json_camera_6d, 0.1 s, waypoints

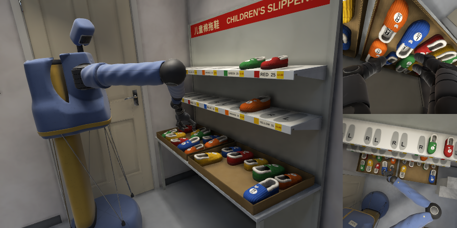R 129 108 1592, 37 67 64, -83 -7 55, 66, tips 0 -45 176, 15 43 178, -15 44 178. Base. Camera 729, -9 -96 -26
{"arm": {"position": [0.129, 0.108, 1.592], "rotation": [-0.418, 0.737, -0.532, -0.830, -0.073, 0.553], "gripper": 0.066, "thumb": [0.000, -0.045, 0.176], "index": [0.015, 0.043, 0.178], "middle": [-0.015, 0.044, 0.178]}, "base": [0.000, 0.000, 0.000]}

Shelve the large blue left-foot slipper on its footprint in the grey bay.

{"arm": {"position": [0.113, 0.148, 1.634], "rotation": [-0.521, 0.772, -0.364, -0.685, -0.124, 0.718], "gripper": 0.066, "thumb": [0.000, -0.045, 0.176], "index": [0.015, 0.044, 0.178], "middle": [-0.015, 0.044, 0.178]}, "base": [0.000, 0.000, -0.001]}
